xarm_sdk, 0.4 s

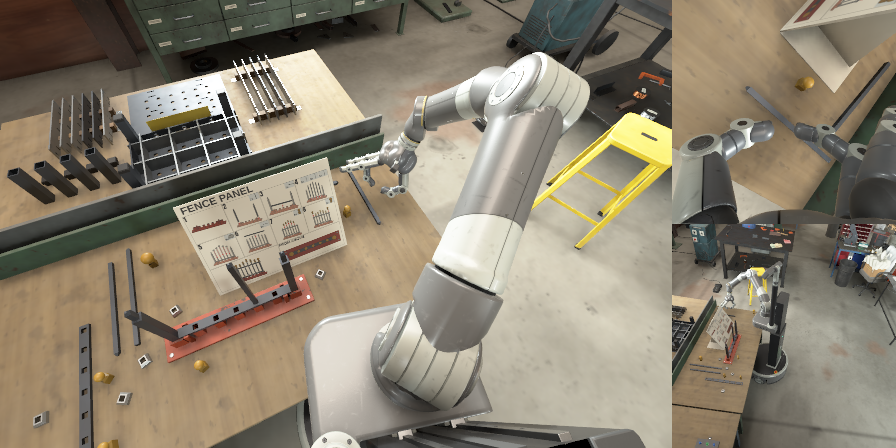R 599 -97 106, -13 43 -89, 59 76 28, 24, tips 0 -24 157, 30 125 157, 0 23 160, -30 122 159. Base. Head -10 58. Camera 8 144 888, 52 -9 -85, -17 -98 0
arm.set_servo_cartesian([598.9, -96.7, 106.2, 162.8, -20.6, 148.0])
arm.set_gripper_position(132)
arm.move_thumb(0.0, -24.4, 157.4)
arm.move_index(30.3, 124.8, 157.0)
arm.move_middle(0.0, 22.6, 159.7)
arm.move_ring(-30.3, 122.2, 159.3)
base.move(0.0, 0.0, 0.0)
head.move(-10.1, 58.1)

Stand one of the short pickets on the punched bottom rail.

arm.set_servo_cartesian([632.5, -79.5, 81.4, 167.6, -9.4, 169.1])
arm.set_gripper_position(133)
arm.move_thumb(0.0, -24.3, 157.5)
arm.move_index(30.3, 124.8, 157.1)
arm.move_ring(-30.3, 124.7, 156.9)
base.move(0.1, 0.0, 0.0)
